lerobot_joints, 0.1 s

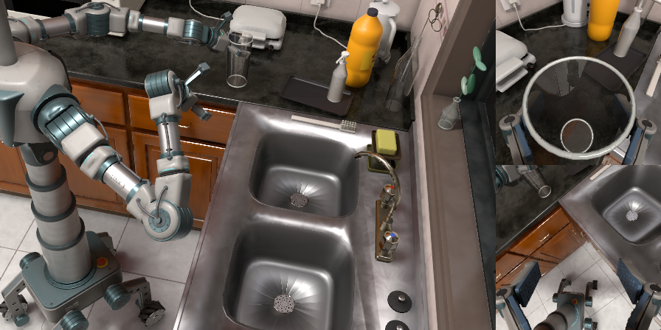R joints 21 78 22 144 92 -89 -125, 354 -310 341, 64 23 -73, 7 -97 -23, 96. L joints 82 8 -88 51 -141 33 51, 799 -12 182, 84 -27 -46, -31 -95 -1, 87. Torso joints 455. Base. Camera -356 -1215 1325, 50 48 -73, 75 -66 8
{"right_j1.pos": 20.5, "right_j2.pos": 78.1, "right_j3.pos": 22.2, "right_j4.pos": 143.8, "right_j5.pos": 92.2, "right_j6.pos": -89.4, "right_j7.pos": -124.9, "right_grip.pos": 100, "left_j1.pos": 82.2, "left_j2.pos": 7.6, "left_j3.pos": -88.4, "left_j4.pos": 51.3, "left_j5.pos": -141.0, "left_j6.pos": 33.5, "left_j7.pos": 51.3, "left_grip.pos": 91, "t1.pos": 455.2, "forward.pos": 0.0, "left.pos": 0.0, "turn_left.pos": 0.0}

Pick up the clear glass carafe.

{"right_j1.pos": 20.8, "right_j2.pos": 78.2, "right_j3.pos": 22.1, "right_j4.pos": 143.9, "right_j5.pos": 92.3, "right_j6.pos": -89.4, "right_j7.pos": -124.8, "right_grip.pos": 100, "left_j1.pos": 83.3, "left_j2.pos": 15.7, "left_j3.pos": -89.3, "left_j4.pos": 68.1, "left_j5.pos": -143.7, "left_j6.pos": 37.7, "left_j7.pos": 55.9, "left_grip.pos": 81, "t1.pos": 454.5, "forward.pos": 0.0, "left.pos": 0.0, "turn_left.pos": 0.0}
